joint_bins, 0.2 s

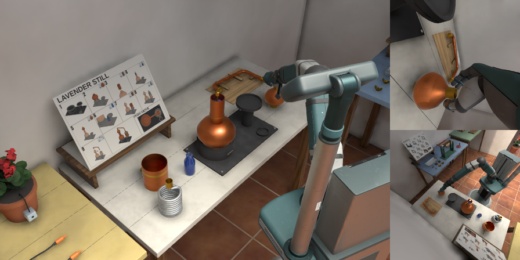R joints 19 38 90 1 -53, 721 -243 116, 23 -59 -78, 93 36 0, 39, tips 15 20 124, 21 74 126, 4 74 126. Torso joints 482. Base. Camera -605 764 1264, 69 -31 -66, -41 -91 0

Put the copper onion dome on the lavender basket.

128 126 131 127 128 78 128 131 129 128 123 128 128 123 128 128 128 128 128
